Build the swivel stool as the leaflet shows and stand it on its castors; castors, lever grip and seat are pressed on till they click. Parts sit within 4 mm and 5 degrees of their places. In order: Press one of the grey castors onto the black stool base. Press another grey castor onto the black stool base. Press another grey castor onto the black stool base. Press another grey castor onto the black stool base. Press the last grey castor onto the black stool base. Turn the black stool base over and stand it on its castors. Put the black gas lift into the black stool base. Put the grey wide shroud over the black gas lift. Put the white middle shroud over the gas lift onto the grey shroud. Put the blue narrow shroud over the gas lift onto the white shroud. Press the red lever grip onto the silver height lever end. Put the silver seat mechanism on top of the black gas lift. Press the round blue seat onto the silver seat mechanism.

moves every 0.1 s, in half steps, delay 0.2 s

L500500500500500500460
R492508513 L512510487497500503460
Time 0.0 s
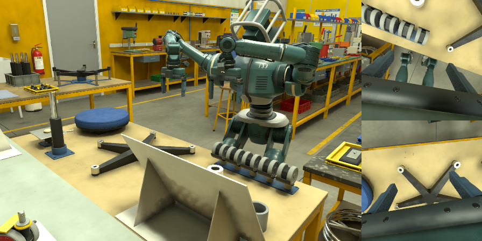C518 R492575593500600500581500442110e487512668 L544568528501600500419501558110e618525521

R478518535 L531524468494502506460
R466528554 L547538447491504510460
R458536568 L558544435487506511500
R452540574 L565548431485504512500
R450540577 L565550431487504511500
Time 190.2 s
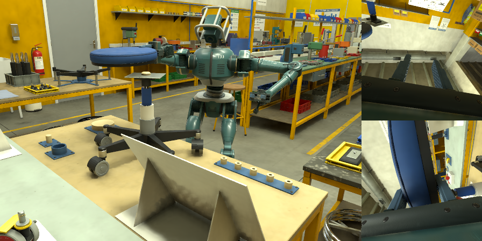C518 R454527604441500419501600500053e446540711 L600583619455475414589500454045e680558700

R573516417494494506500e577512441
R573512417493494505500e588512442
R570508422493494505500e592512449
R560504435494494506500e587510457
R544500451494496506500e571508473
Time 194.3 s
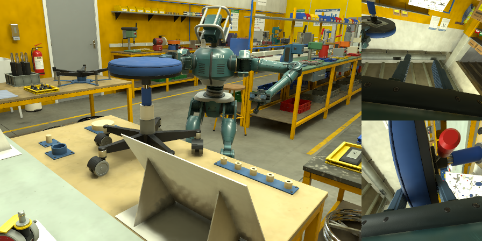C518 R477537574447497415499600497053e478546690 L600583619455475414589500454045e680558700

hold
hold
hold
R501506504
R514504523e479496507
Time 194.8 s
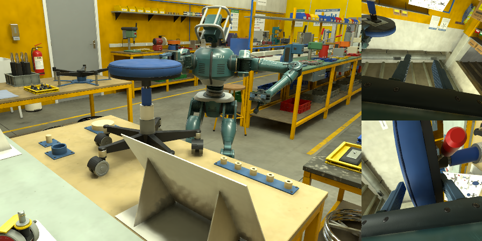C518 R477537575447498415499600498072e478546690 L600583619455475414589500454045e680558700

R528502545500500500538e464490513
R539500565e457490517
R547500575
R549502580
R549500578499502498500
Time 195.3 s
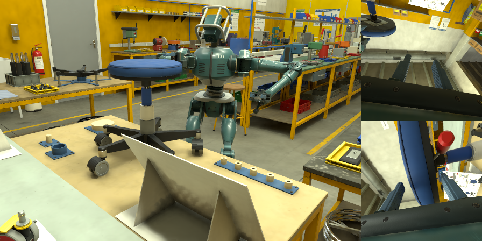C518 R484537585447498415499600498085e470544694 L600583619455475414589500454045e680558700

R539500565
R531502546e495490504
R516502526e495494504
Re500498500
hold
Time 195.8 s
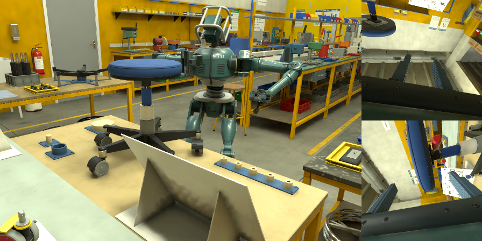C518 R495538602447498415499600498110e466543696 L600583619455475414589500454045e680558700

hold
hold
hold
hold
hold
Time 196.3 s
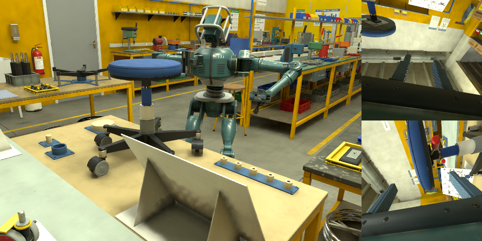C518 R495538602446498416499600498110e466543696 L600583619455475414589500454045e680558700

hold
hold
hold
hold
hold
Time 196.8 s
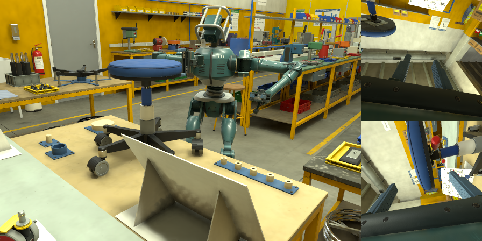C518 R495538602446498416499600498110e466543696 L600583619455475414589500454045e680558700

done
